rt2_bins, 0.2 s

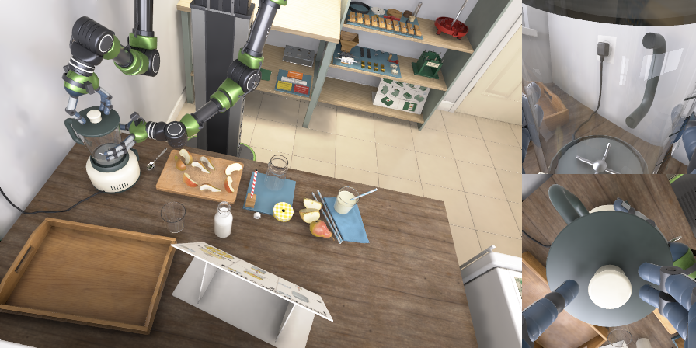R 549 -246 306, 0 0 -100, -87 50 0, 55, tips 0 -37 145, 12 36 147, -12 36 147. L 546 -246 189, 64 -77 0, -77 -64 0, 126, tips 0 75 145, 12 -74 147, -12 -74 147. Base. Camera 1220 289 1010, -63 0 -78, -15 98 12

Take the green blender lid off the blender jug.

0 128 128 128 128 128 128 142 128 128 128 128 128 128 128 128 128 128 128 128 128 128 128 0 128 128 128 128 128 128 128 128 128 128 128 128
